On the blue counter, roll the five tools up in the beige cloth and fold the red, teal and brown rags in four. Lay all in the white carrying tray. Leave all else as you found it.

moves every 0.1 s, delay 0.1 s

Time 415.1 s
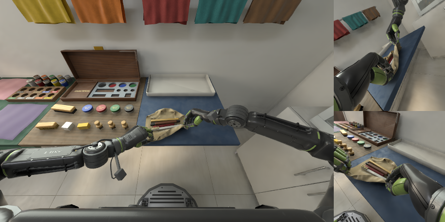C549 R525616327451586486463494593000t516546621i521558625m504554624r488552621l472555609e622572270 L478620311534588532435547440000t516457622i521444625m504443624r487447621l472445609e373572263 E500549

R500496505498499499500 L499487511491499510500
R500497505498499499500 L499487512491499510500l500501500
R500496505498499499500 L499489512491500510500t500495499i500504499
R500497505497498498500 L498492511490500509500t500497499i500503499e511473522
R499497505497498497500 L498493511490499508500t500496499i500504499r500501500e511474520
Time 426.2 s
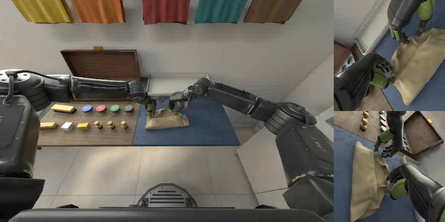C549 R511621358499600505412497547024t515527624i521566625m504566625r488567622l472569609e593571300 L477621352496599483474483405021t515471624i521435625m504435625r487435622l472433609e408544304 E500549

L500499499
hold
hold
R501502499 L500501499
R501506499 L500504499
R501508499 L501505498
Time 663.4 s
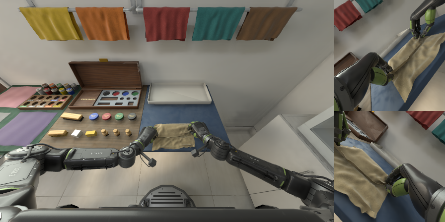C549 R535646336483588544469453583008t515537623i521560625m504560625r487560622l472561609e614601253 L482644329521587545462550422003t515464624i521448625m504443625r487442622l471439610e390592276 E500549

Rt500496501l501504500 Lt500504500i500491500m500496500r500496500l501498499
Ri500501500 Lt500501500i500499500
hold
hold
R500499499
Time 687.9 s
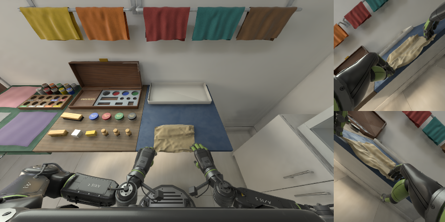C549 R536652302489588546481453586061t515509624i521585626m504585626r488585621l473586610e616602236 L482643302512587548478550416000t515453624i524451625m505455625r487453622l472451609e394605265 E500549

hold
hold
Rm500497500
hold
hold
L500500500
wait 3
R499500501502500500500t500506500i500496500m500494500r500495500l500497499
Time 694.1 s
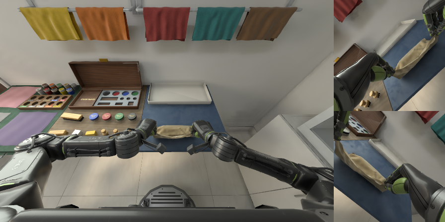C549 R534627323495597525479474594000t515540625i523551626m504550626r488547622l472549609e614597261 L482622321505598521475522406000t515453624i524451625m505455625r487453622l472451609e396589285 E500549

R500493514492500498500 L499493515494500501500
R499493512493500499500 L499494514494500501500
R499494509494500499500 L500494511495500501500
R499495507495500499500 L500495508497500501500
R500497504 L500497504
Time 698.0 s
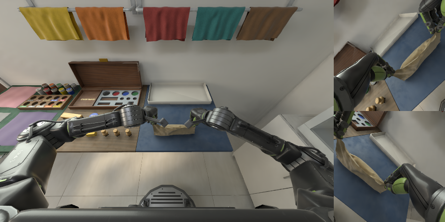C549 R534621333499600505478494597000t515541625i523551626m504550627r488547622l472549609e608593275 L482616332501600505475505403000t515453624i524451625m505455625r487453622l472451609e400582292 E500549

R500491504498500499500 L500493504498500501500
R499492504498500500500 L500493504498500501500
R500493504498500500500 L500494504498500500500
R500495503498500499500 L500495503498500500500
R500496501 L500496502
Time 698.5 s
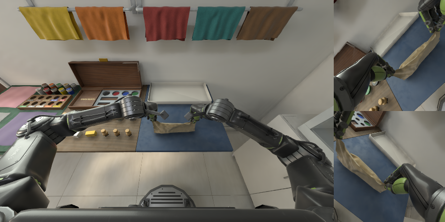C549 R534617335499600501478499598000t515541625i523551626m504550627r488547622l472549609e606591279 L481612335500600501475501403000t515453624i524451625m505455625r487453622l472451609e401578294 E500549

R500497500
L500498499
hold
hold
hold
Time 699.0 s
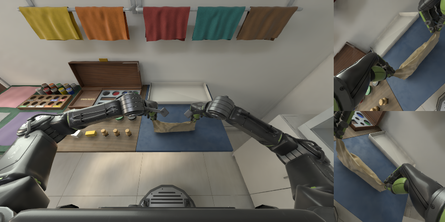C549 R534616336500600500478500598000t515541625i523551626m504550627r488547622l472549609e605591280 L482611335500600500475500403000t515453624i524451625m505455625r487453622l472451609e401578295 E500549

hold
R499499499
hold
R499499498
hold
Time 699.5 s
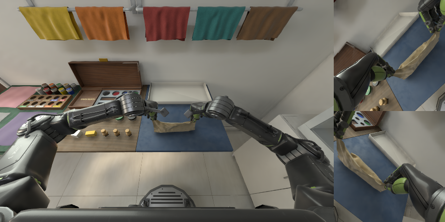C549 R534616336500600500478500598000t515541625i523551626m504550627r488547622l472549609e605591280 L482611335500600500475500403000t515453624i524451625m505455625r487453622l472451609e401578295 E500549

hold
hold
hold
hold
hold
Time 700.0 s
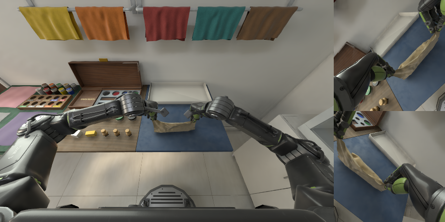C549 R534616336500600500478500598000t515541625i523551626m504550627r488547622l472549609e605591280 L482611335500600500475500403000t515453624i524451625m505455625r487453622l472451609e401578295 E500549

hold
hold
hold
hold
hold
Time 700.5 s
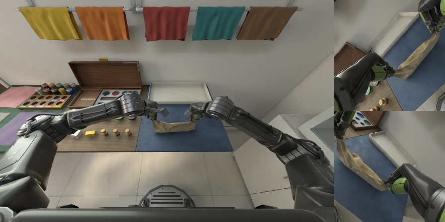C549 R534616336500600500478500598000t515541625i523551626m504550627r488547622l472549609e605591280 L482611335500600500475500403000t515453624i524451625m505455625r487453622l472451609e401578295 E500549

hold
hold
hold
hold
hold
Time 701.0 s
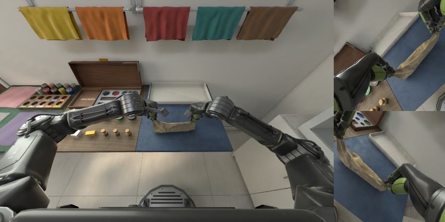C549 R534616336500600500478500598000t515541625i523551626m504550627r488547622l472549609e605591280 L482611335500600500475500403000t515452624i524451625m505455625r487453622l472451609e401578295 E500549

hold
hold
hold
hold
hold
hold
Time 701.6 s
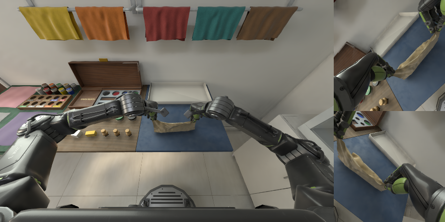C549 R534616336500600500478500598000t515541625i523551626m504550627r488547622l472549609e605591280 L482611335500600500475500403000t515452624i524451625m505455625r487453622l472451609e401578295 E500549

hold
hold
hold
hold
hold
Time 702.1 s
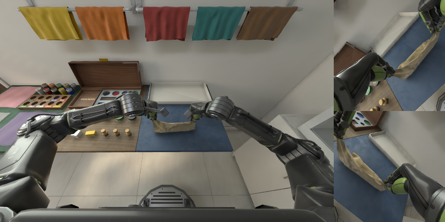C549 R534616336500600500478500598000t515541625i523551626m504550627r488547622l472549609e605591280 L482611335500600500475500403000t515452624i524451625m505455625r487453622l472451609e401578295 E500549

hold
hold
hold
hold
hold
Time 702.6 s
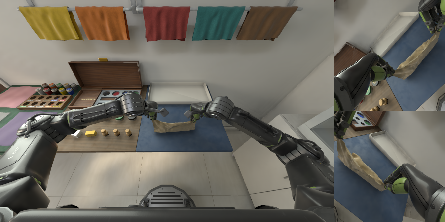C549 R534616336500600500478500598000t515541625i523551626m504550627r488547622l472549609e605591280 L482611335500600500475500403000t515452624i524451625m505455625r487453622l472451609e401578295 E500549

hold
hold
hold
hold
hold
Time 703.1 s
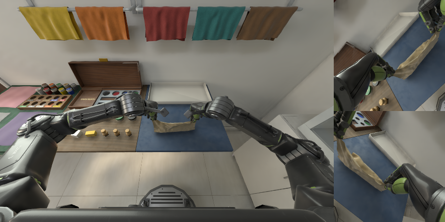C549 R534616336500600500478500598000t515541625i523551626m504550627r488547622l472549609e605591280 L482611335500600500475500403000t515452624i524451625m505455625r487453622l472451609e401578295 E500549

hold
hold
hold
hold
hold
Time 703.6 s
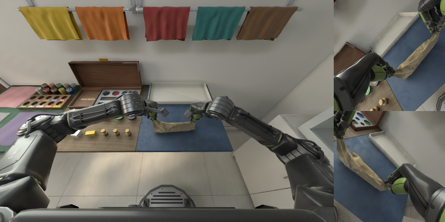C549 R534616336500600500478500598000t515541625i523551626m504550627r488547622l472549609e605591280 L482611335500600500475500403000t515452624i524451625m505455625r487453622l472451609e401578295 E500549

hold
hold
hold
hold
hold
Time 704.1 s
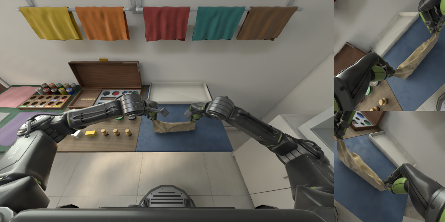C549 R534616336500600500478500598000t515541625i523551626m504550627r488547622l472549609e605591280 L482611335500600500475500403000t515452624i524451625m505455625r487453622l472451609e401578295 E500549

hold
hold
R500500501499500500500 L499499500
R500501506497500500500 L499502507498500501500
R499503513495500499500 L500504516495500502500
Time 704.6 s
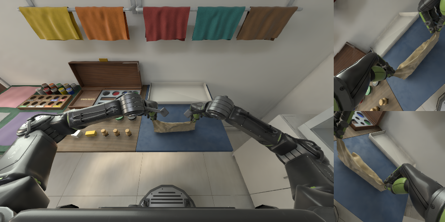C549 R534617336500600499478501598000t515541625i523551626m504550627r488547622l472549609e605591280 L481611336500600500475500403000t515452624i524451625m505455625r487453622l472451609e401578295 E500549

R499505519494500498500 L500506523493500502500
R499507522493500498500 L499508526492500502500
R499508522492500498500e487494516 L500509526492500502500
R499509520492500498500 L500509523493500502500
R500509519492500498500 L500511521493500502500
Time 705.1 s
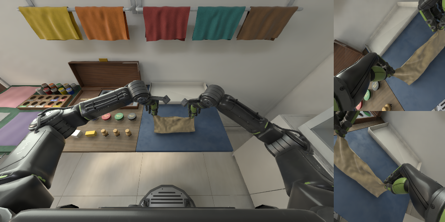C549 R534621347503599486478515596000t515541625i523551626m504550627r488547622l472549609e599589287 L481616348496599485475485404000t515452624i524451625m505455625r487453622l472451609e407577299 E500549

R500511517492500498500 L500513520492500502500
R499512516493500498500 L500515519492500502500
R499513515493500498500 L499517517493499502500
R499514512493500499500 L499517514494499502500
R499513510494500499500 L499516511495500502500
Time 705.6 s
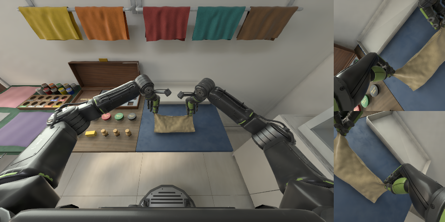C549 R534628356507595470479531593000t515541625i523551626m504550627r488547622l472549609e590588294 L481624359493595470476470408000t515452624i524451625m505455625r487453622l472451609e417577303 E500549

R500512508495500499500 L500515509495500502500
R500512506496500499500 L500515507495500501500
R499512505496500499500 L500514506496500501500
R499512504496501499500 L500513505497500501500
R499511503497500499500 L500512503497500501500
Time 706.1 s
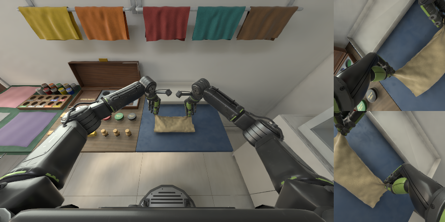C549 R533636360508592461480540589000t515541625i523551626m504550627r488547622l472549609e583588298 L481633363490592461477460411000t515452624i524451625m505455625r487453622l472451609e425579305 E500549

R500510502 L499512501
R500509500500500499500 L499511499
R500510497 L500511498
R500509496 L500510497e503503500
R500508497 L500510496e502502500
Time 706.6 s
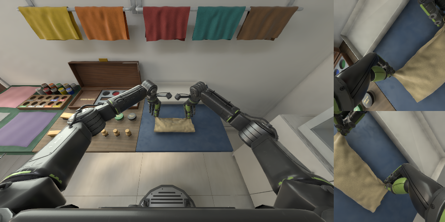C549 R534642360509591459480542588000t515541625i523551626m504550627r488547622l472549609e580590298 L481640364490591459477458412000t515452624i524451625m505455625r487453622l472451609e429581305 E500549

R500506497 L499508496
R499505497 L499506496
hold
R500500499
L500499499
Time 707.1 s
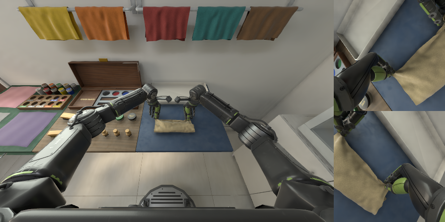C549 R534645359509591459481542589000t515541625i523551626m504550627r488547622l472549609e580591297 L481643363490591459477458412000t515452624i524451625m505455625r487453622l472451609e428582305 E500549

hold
hold
hold
hold
hold
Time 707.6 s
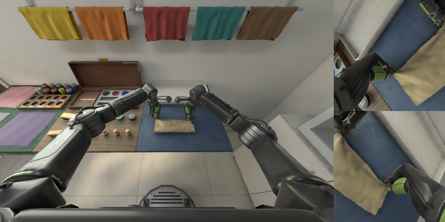C549 R534645359509591459480542589000t515541625i523551626m504550627r488547622l472549609e580591297 L481644363490591459477458412000t515452624i524451625m505455625r487453622l472451609e428582305 E500549

hold
hold
hold
hold
hold
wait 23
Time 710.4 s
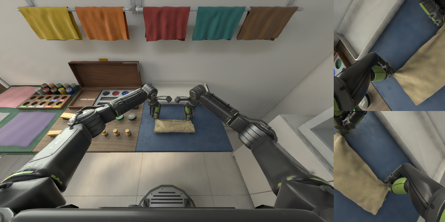C549 R534645359509591459480542589000t515541625i523551626m504550627r488547622l472549609e580591297 L481644363490591459477458412000t515452624i524451625m505455625r487453622l472451609e428582305 E500549

hold
hold
hold
hold
hold
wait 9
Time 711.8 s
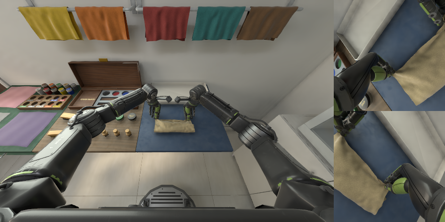C549 R534645359509591459480542589000t515541625i523551626m504550627r488547622l472549609e580591297 L481644363490591459477458412000t515452624i524451625m505455625r487453622l472451609e428582305 E500549

hold
hold
hold
hold
hold
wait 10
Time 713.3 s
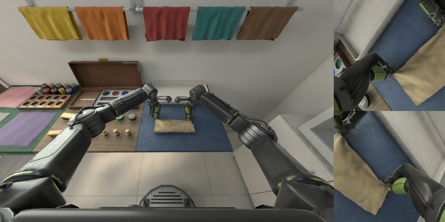C549 R534645359509591459480542589000t515541625i523551626m504550627r488547622l472549609e580591297 L481644363490591459477458412000t515452624i524451625m505455625r487453622l472451609e428582305 E500549

hold
hold
hold
hold
hold
hold
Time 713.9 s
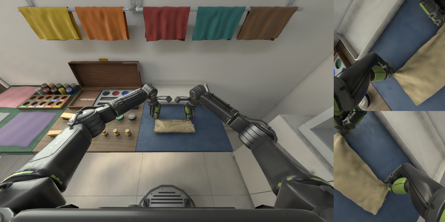C549 R534645359509591459480542589000t515541625i523551626m504550627r488547622l472549609e580591297 L481644363490591459477458412000t515452624i524451625m505455625r487453622l472451609e428582305 E500549

hold
hold
hold
hold
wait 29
R500499500 L500499500
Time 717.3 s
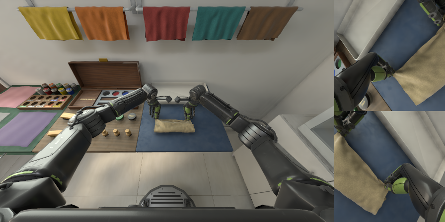C549 R534645359509591459480542589000t515541625i523551626m504550627r488547622l472549609e580591297 L481644363490591459477458412000t515452624i524451625m505455625r487453622l472451609e428582305 E500549

R500499502 L500499502
R500499503501500501500 L500499503501500500500
R500499504502500501500 L500499503
R501499504 L500499503502500500500
R501499505502500500500 L500499504
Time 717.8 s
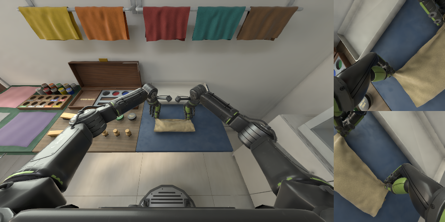C549 R534645361508591460480541589000t515541625i523551626m504550627r488547622l472549609e580591297 L481644364490591460477459412000t515452624i524451625m505455625r487453622l472451609e429582305 E500549

R500500505 L499500504501500499500
R500500505502500500500 L500500504502500499500
R500499505 L500500504
R500499504501500500500 L499499503501500500500
R500499503 L499498503501500500500
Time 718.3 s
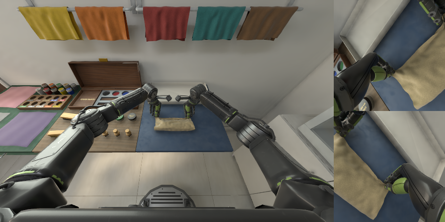C549 R534646365508592463480538590000t515541625i523551626m504550627r488547622l472549609e579591298 L481644367490592463477462411000t515452624i524451625m505455625r487453622l472451609e430582305 E500549

R500499502501500500500 L500499502
hold
hold
hold
hold
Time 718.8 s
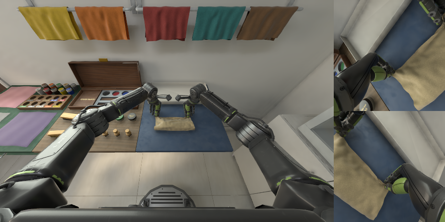C549 R534646366508593463480538590000t515541625i523551626m504550627r488547622l472549609e578590298 L481644368490593463477462410000t515452624i524451625m505455625r487453622l472451609e431582305 E500549

hold
hold
hold
hold
hold
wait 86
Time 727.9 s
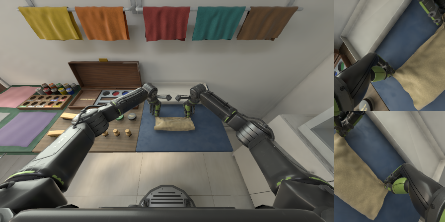C549 R534646366508593463480538590000t515541625i523551626m504550627r488547622l472549609e578590298 L481644368490593463477462410000t515452624i524451625m505455625r487453622l472451609e431582305 E500549

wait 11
R500498501 L500499500
R500498503 L500499503
R500499505 L500498505
R500499506 L500498505
R500499506 L499499505
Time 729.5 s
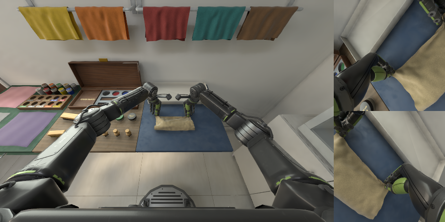C549 R534646368508593463480538590000t515541625i523551626m504550626r488547622l472549609e577590299 L482644370490593463477462410000t515452624i524451625m505455625r487453622l472451609e433582306 E500549

R500498505 L499499505
R500498504 L500499503
R500499502 L500499501
R500499499500500500500 L500499498
R500499496499500500500 L500499495499500500500
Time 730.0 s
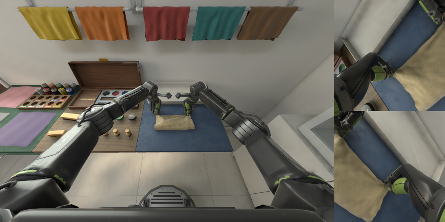C549 R535646370508593463480538590000t515541625i523551626m504550626r488547622l472549609e575589300 L482644373491593463477462410000t515452624i524451625m505455625r487453622l472451609e436581306 E500549

R501499493497500499500 L500499492497500501500
R501499491496500499500 L500499490496500501500
R500499490497500499500 L500499489497500501500
R500499490497500499500 L500500488497500501500
R501499491497500500500 L500499489
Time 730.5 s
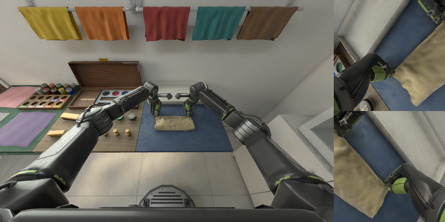C549 R535646366509591459481543588000t515541625i523551626m504550626r488547622l472549609e575589300 L482644368489590459478457412000t515452624i524451625m505455625r487453622l472451609e435581306 E500549

R501498491498500500500 L500499489498500500500
R500499491 L500499489498500500500
R500499491499500499500 L501498489498500500500
R500499491498500500500 L500498490
R500498492 L500498491499500500500
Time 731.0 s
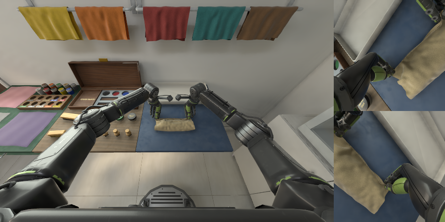C549 R535646362510589456481546587000t515541625i523551626m504550626r488547622l472549609e577590299 L482644363489589456478454414000t515452624i524451625m505455625r487453622l472451609e432583305 E500549

R500498493499500500500 L500499492
R500499495 L500499494499500500500
R500499497
hold
hold
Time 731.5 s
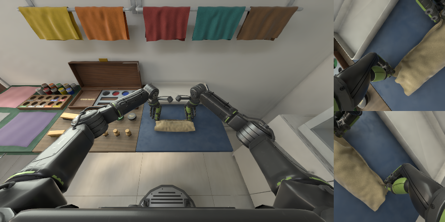C549 R535645360510588454481547586000t515541625i523551626m504550626r488547622l472549609e578591298 L482644360488588454478453415000t515452624i524451625m505455625r487453622l472451609e430583305 E500549

hold
hold
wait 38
L500499498
R500498497 L500498496
R500498494501500500500 L499498493501500500500
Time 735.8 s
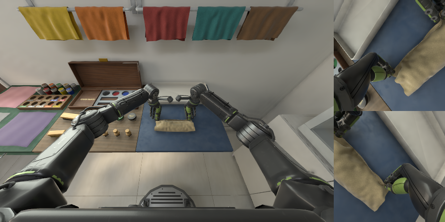C549 R535645360510588454481547586000t515541625i523551626m504550626r488547622l472549609e578591298 L482644360489588454478453415000t515452624i524451625m505455625r487453622l472451609e431583305 E500549

R500498493 L499498491
R500497492501500500500 L500497491502500500500e492499499
R500497493502500500500e507499498 L500496493
R500496495502500500500 L499495495502500499500
R499492498503500501500 L500493497503500499500
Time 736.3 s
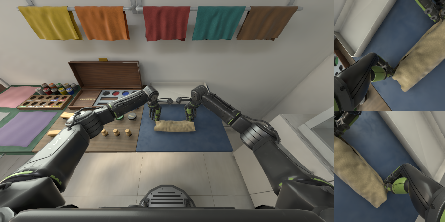C549 R535644357510590457481544587000t515541625i523551626m504550626r488547622l472549609e582591296 L482643357489589457478455413000t515452624i524451625m505455625r487453622l472451609e426583304 E500549

R500489499504500501500 L500489499504500499500
R500484500505500501500 L499482501505500498500
R499480500506500502500 L499477501506500498500
R499477500507500502500 L499475501507500498500
R499478499507500501500 L499475500507500498500
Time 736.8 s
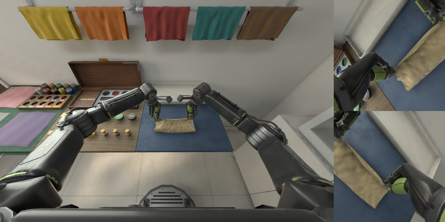C549 R535637357508593465479536591000t515541625i523551626m504550626r488547622l472549609e586590295 L482635357491593465477464410000t515452624i524451625m505455625r487453622l472451609e421581303 E500549

R499478498507500501500 L499475498507500498500
R499478496507500502500 L499476496507500498500
R500478493508500502500 L499476495508500498500
R500480491508501502500 L499476493508500498500
R499482491507500502500 L499478492507500498500e489492498
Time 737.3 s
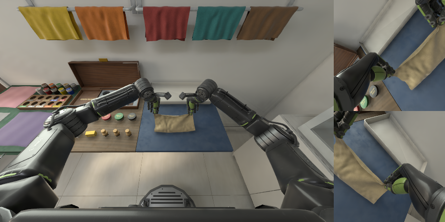C549 R535626356505598479479521595000t515540625i523551626m504550626r488547622l472549609e592589293 L482623357495598480476479405000t515452624i524451625m505455625r487453622l472451609e414578302 E500549

R499483492507500501500 L499480492506500498500
R500486492506500501500 L500484492505500498500
R500488491504500501500 L500487492504500499500
R500490491504500501500 L500489492504500499500
R499490491504500501500 L499489492504500499500
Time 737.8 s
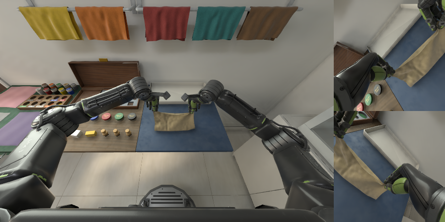C549 R534618352502599490479510597000t515540625i523551626m504550626r488547622l472549609e597588289 L482614353497599490475490404000t515452624i524451625m505455625r487453622l472451609e409576300 E500549

R500491492503500501500 L499490491503500499500
R500492492503500501500 L500491491503500499500
R500494493 L500493493503500499500
R500495495502500500500 L500495495
R500497497 L500497497
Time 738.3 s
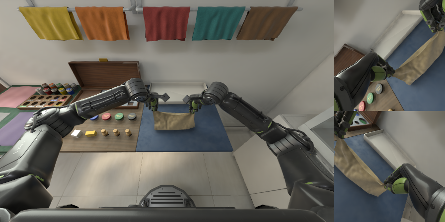C549 R534615349501600495478505598000t515540625i523551626m504550626r488547622l472549609e600588287 L482610350499600496475496403000t515452624i524451625m505455625r487453622l472451609e406575299 E500549

L500498498
hold
hold
L500499499501500500500
hold
